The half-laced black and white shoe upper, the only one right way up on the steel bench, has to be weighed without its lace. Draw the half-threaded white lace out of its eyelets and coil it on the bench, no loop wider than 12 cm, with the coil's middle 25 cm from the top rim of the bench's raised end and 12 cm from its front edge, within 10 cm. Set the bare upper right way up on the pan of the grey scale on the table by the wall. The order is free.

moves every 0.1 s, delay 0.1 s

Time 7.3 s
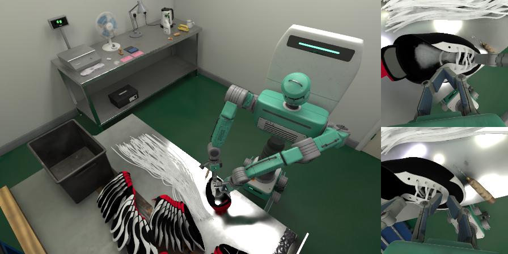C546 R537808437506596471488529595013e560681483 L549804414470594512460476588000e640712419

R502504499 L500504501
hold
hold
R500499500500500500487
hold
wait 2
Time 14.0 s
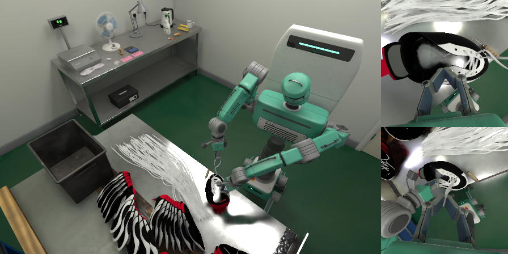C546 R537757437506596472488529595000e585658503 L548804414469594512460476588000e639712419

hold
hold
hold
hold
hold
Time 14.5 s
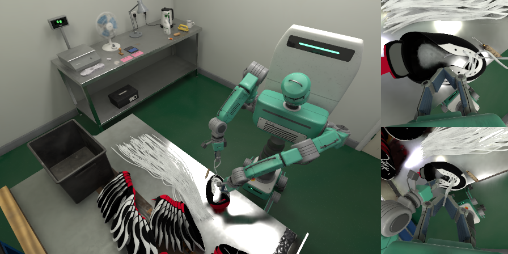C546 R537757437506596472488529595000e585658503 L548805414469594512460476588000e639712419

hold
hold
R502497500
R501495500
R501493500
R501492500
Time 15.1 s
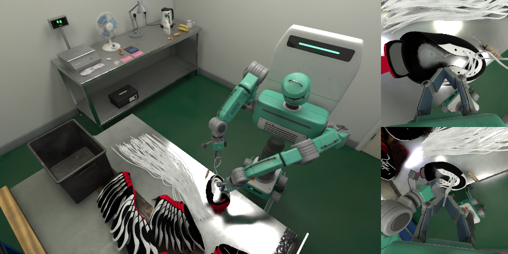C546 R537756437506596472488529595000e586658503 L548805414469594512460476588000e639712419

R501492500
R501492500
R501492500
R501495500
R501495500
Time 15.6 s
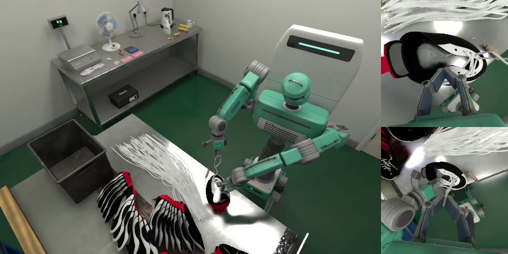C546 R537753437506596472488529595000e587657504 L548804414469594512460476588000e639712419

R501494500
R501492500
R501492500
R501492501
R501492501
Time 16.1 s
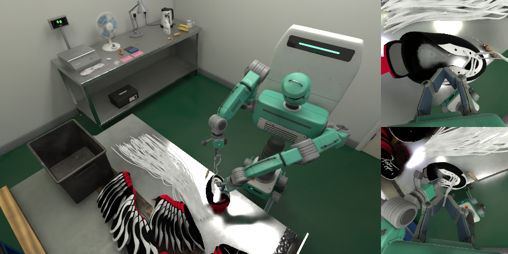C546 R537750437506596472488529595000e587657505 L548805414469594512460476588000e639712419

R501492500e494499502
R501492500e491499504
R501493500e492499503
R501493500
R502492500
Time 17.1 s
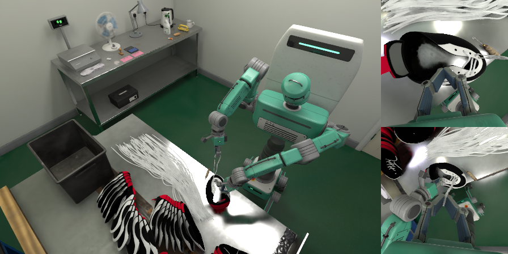C546 R537744436506596472488529595000e587655508 L548805414469594512460476588000e639712419

R501492500
R502492500
R502492500
R501492501
R501492501
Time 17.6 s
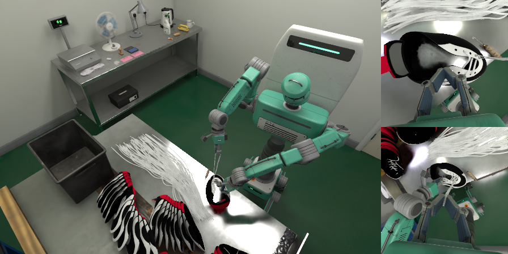C546 R537741436506596472488529595000e587655509 L548804414469594512460476588000e639712419

R501493500
R501493500
R501492500
R501492500
R501492500
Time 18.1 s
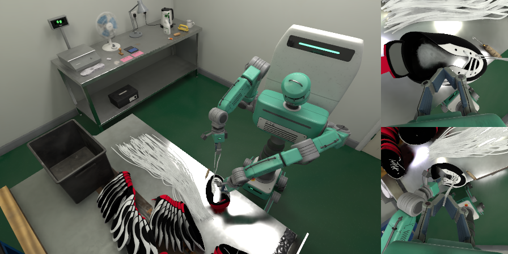C546 R536738436506596472488529595000e588654510 L548804414469594512460476588000e639712419

R501492500
R501492501
R501492501
R501492500
R501492500
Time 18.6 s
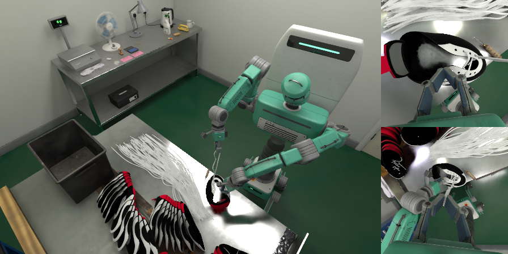C546 R536735436506596472488529595000e588654510 L548805414469594512460476588000e639712419

R501492500
R501492500
R502492500
R502493500
R501493500
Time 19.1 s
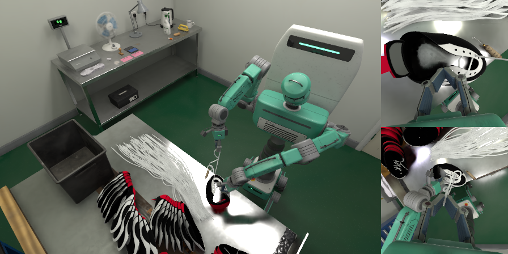C546 R536732436506596472488529595000e589654511 L548805414469594512460476588000e639712419

R501493500
R501492500
R502492501
R502492501
R501493500
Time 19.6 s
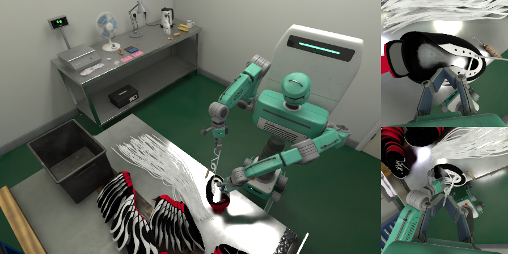C546 R536729436506596472488529595000e589653512 L548805414469594512460476588000e639712419

R501493500
R501493500
R501492500
R501492500
R501492500
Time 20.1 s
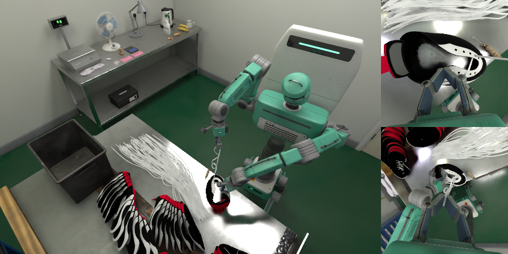C546 R536726436506596472488529595000e589653512 L548805414469594512460476588000e639712419

R501493501
hold
hold
R502498500
hold
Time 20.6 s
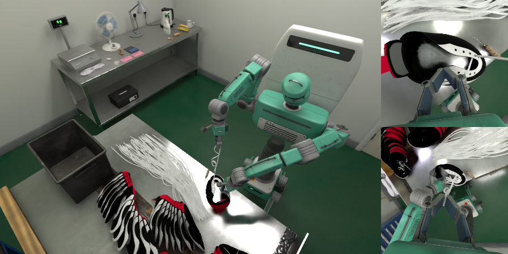C546 R535725436506596472488529595000e589653512 L548805414469594512460476588000e639712419

hold
hold
hold
hold
hold
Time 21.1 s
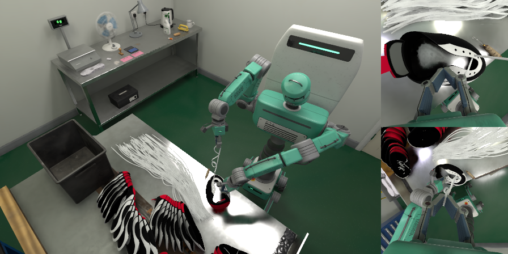C546 R536725436506596472488529595000e590653512 L548805414469594512460476588000e639712419

hold
hold
hold
hold
R502492500
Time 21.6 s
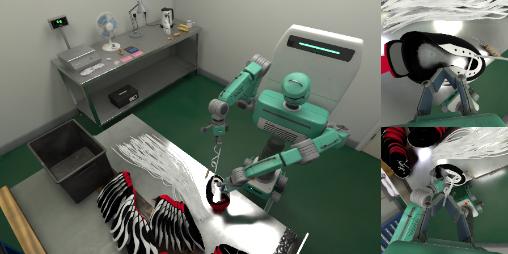C546 R536725436506596472488529595000e590653512 L548805414469594512460476588000e639712419

R502485500
R501481500
R501482500
R501482500
R501482500
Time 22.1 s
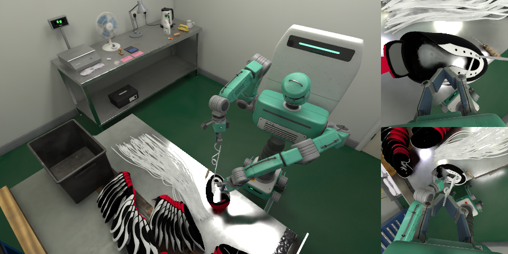C546 R536717436506596472488529595000e590653513 L548804414469594512460476588000e639712419

R501481500
R501481500
R501481500
R501481500
R501481500
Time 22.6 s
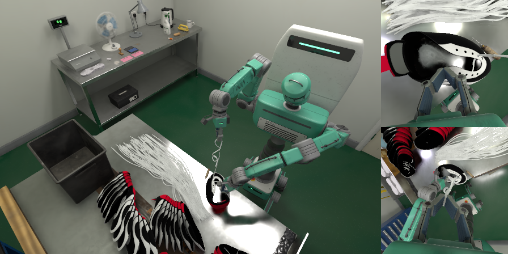C546 R535709435505596471488529595000e590652514 L548805414469594512460476588000e639712419

R501483500
R502484500
R502484500
R502483500
R501484500
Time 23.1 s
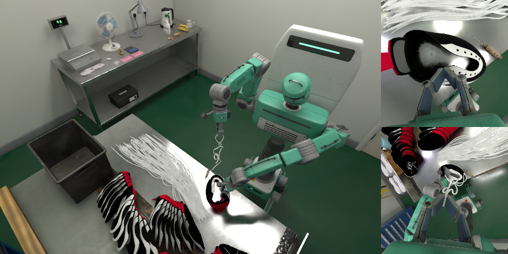C546 R535700435506596472488529595000e589652515 L548805414469594512460476588000e639712419

R501489500
hold
hold
hold
hold
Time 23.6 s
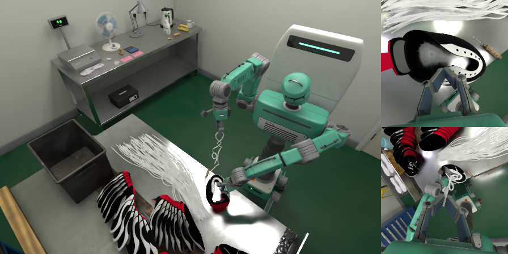C546 R535698435506596472488529595000e588652515 L548805414469594512460476588000e639712419

hold
hold
hold
hold
hold
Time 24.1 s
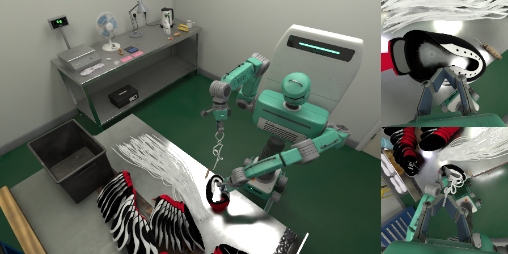C546 R535698435506596472488529595000e588652515 L548805414469594512460476588000e639712419

hold
hold
hold
hold
hold
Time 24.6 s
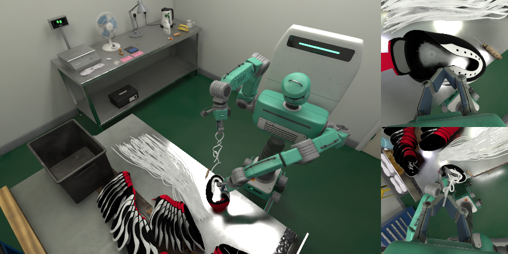C546 R535698435506596472488529595000e588652515 L548805414469594512460476588000e639712419

hold
hold
hold
hold
hold
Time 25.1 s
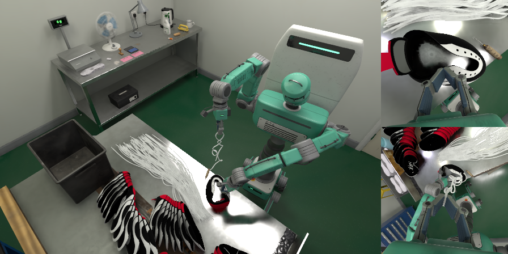C546 R535698435506596472488529595000e588652515 L548805414469594512460476588000e639712419

hold
hold
hold
hold
hold
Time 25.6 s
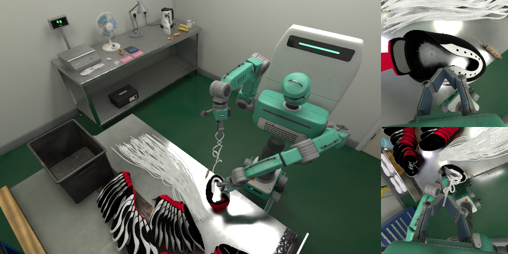C546 R535698435506596472488529595000e588652515 L548805414469594512460476588000e639712419

hold
hold
hold
hold
hold
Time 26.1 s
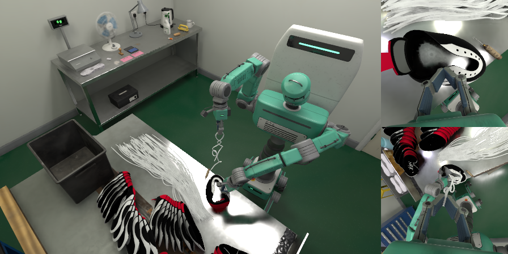C546 R535698435506596472488529595000e588652515 L548805414469594512460476588000e639712419

hold
hold
hold
hold
hold
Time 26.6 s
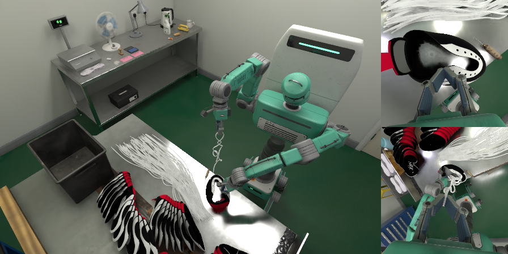C546 R535698435506596472488529595000e588652515 L548805414469594512460476588000e639712419

hold
hold
hold
hold
hold
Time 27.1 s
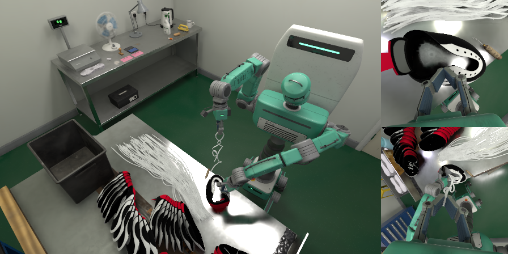C546 R535698435506596472488529595000e588652515 L548805414469594512460476588000e639712419

hold
hold
hold
hold
hold
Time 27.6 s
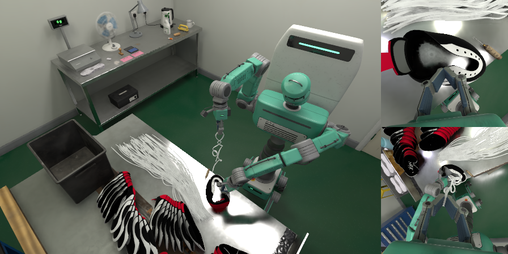C546 R535698435506596472488529595000e588652515 L548805414469594512460476588000e639712419

hold
hold
hold
hold
hold
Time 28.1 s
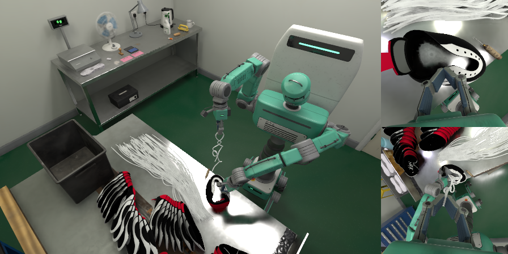C546 R535698435506596472488529595000e588652515 L548805414469594512460476588000e639712419

hold
hold
hold
hold
hold
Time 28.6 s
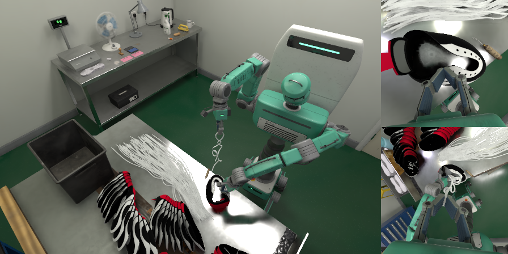C546 R535698435506596472488529595000e588652515 L548805414469594512460476588000e639712419

hold
hold
hold
hold
hold
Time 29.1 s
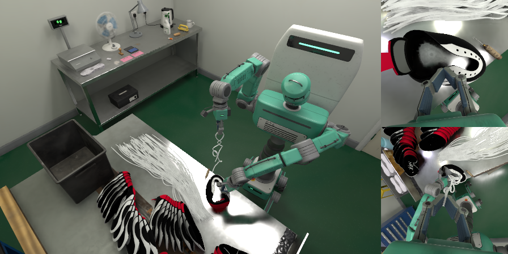C546 R535698435506596472488529595000e588652515 L548805414469594512460476588000e639712419

hold
hold
hold
hold
hold
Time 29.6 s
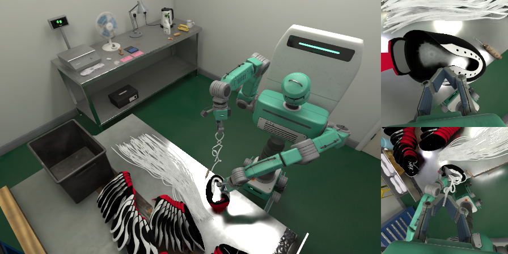C546 R535698435506596472488529595000e588652515 L548805414469594512460476588000e639712419

hold
hold
hold
hold
hold
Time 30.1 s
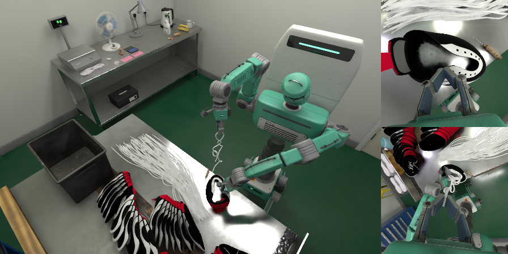C546 R535698435506596472488529595000e588652515 L548805414469594512460476588000e639712419

hold
hold
hold
hold
hold
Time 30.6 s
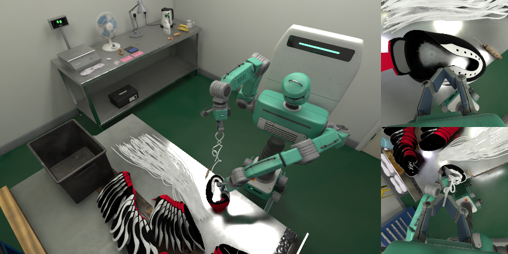C546 R535698435506596472488529595000e588652515 L548805414469594512460476588000e639712419

L502496500500500500510
L502487498500500500508
L502475494500500500517
L502464491
L502458488499501500525
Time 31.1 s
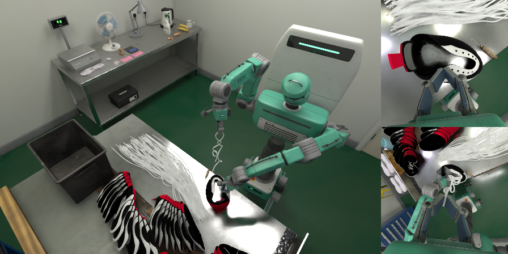C546 R535698435506596472488529595000e588652515 L548796412469594512460476588006e641708419

L502466487496503500500
L501479487492505499526
L501490488489506498500
L500495488486507498508e495502507
L501498488485508498500e496504504
